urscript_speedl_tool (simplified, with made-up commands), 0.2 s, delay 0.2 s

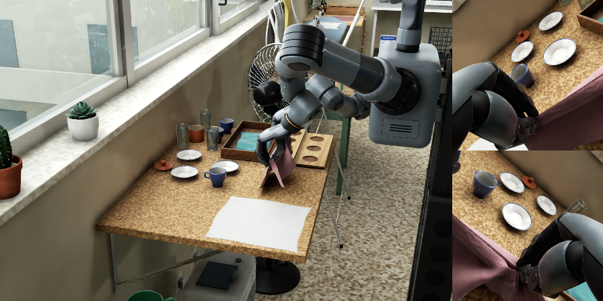R 192 680 1701, -1 100 -2, -97 -1 22, 0, tips 17 46 120, 24 56 126, 6 55 124, -13 48 121. L 140 680 1544, 0 100 3, 94 1 -33, 0, tips 16 -43 121, 24 -56 124, 6 -57 124, -13 -52 121. Base. Camera 794, 0 39 92, 100 0 0

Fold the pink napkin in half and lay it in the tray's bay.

right: speedl(in_tool([-0.004, 0.014, -0.075, 0.02, 0.00, 0.00]), a=5)
right: rq_move(255)
right: set_thumb([0.000, 0.000, 0.000])
right: set_index([0.000, 0.000, 0.000])
right: set_middle([0.000, 0.000, 0.000])
right: set_ring([0.000, 0.000, 0.000])
left: speedl(in_tool([0.009, -0.007, -0.072, -0.05, -0.03, 0.00]), a=5)
left: rq_move(255)
left: set_thumb([0.000, 0.000, 0.000])
left: set_index([0.000, 0.000, 0.000])
left: set_middle([0.000, 0.000, 0.000])
left: set_ring([0.000, 0.000, 0.000])
set_base([0.000, 0.000, 0.00])
